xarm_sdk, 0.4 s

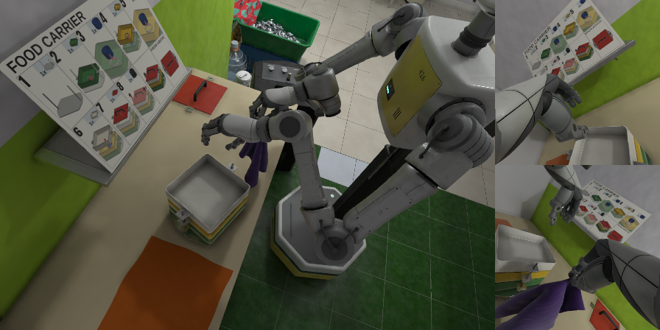R 525 39 1104, 36 7 -93, 91 19 36, 0, tips 18 45 134, 27 56 136, 6 63 133, -11 54 131. L 643 183 1155, 39 -4 -92, -91 10 -39, 49, tips 13 -18 134, 25 -84 135, 7 -83 135, -12 -84 131. Base. Camera 616 692 1817, -7 -55 -83, -99 -7 14
right.set_servo_cartesian([525.2, 39.1, 1103.9, 158.6, 0.2, 101.7])
right.set_gripper_position(0)
right.move_thumb(17.7, 45.2, 134.0)
right.move_index(26.8, 56.2, 136.3)
right.move_middle(6.1, 63.4, 133.5)
right.move_ring(-11.4, 54.2, 131.2)
left.set_servo_cartesian([643.3, 183.0, 1155.2, -156.9, 0.0, -96.4])
left.set_gripper_position(403)
left.move_thumb(13.3, -18.2, 133.7)
left.move_index(25.0, -83.5, 135.5)
left.move_middle(6.8, -83.5, 135.3)
left.move_ring(-11.6, -83.6, 131.0)
base.move(0.0, 0.0, 0.0)

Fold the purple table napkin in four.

right.set_servo_cartesian([538.0, -17.3, 1044.5, 162.3, 0.2, 101.7])
right.move_thumb(19.7, 62.2, 127.0)
right.move_index(22.0, 41.6, 130.7)
right.move_ring(-11.4, 53.2, 131.2)
left.set_servo_cartesian([630.4, 158.7, 1138.7, -159.6, 0.2, -93.6])
left.set_gripper_position(401)
left.move_thumb(13.1, -18.0, 133.7)
left.move_index(25.0, -83.6, 135.5)
left.move_middle(6.8, -83.6, 135.3)
left.move_ring(-11.5, -83.7, 131.0)
base.move(0.1, 0.1, 0.0)
